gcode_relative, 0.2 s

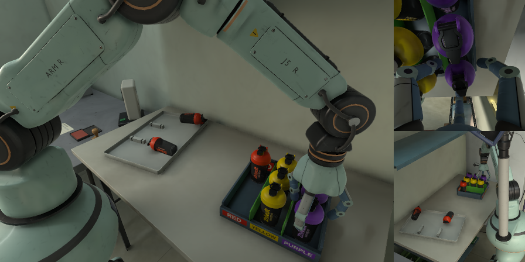R 359 -468 103, 0 -1 -100, -53 -85 1, 75, tips 0 -45 146, 40 23 146, -39 23 146. Base. Camera -32 -512 516, 62 59 -51, 67 -74 -5

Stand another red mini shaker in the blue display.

G91 G1 X0.0 Y0.0 Z17.0 A0.0 B0.0 C0.0 S76.1
